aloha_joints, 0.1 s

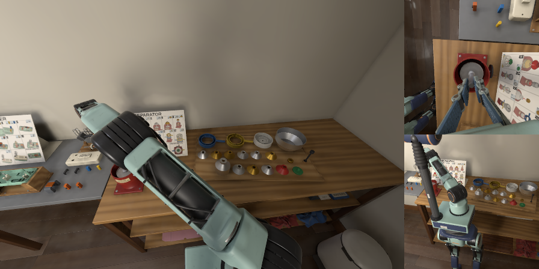R joints -54 58 -17 52 16 72 110, 486 480 195, -1 0 -100, 94 34 -1, 15. Torso joints 418. Base. Camera 3 126 761, 74 -8 -67, -11 -99 0
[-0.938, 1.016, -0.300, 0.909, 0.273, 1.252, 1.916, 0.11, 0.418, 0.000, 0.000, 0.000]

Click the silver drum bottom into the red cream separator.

[-0.938, 1.020, -0.300, 0.913, 0.273, 1.244, 1.915, 0.00, 0.418, 0.000, 0.000, 0.000]
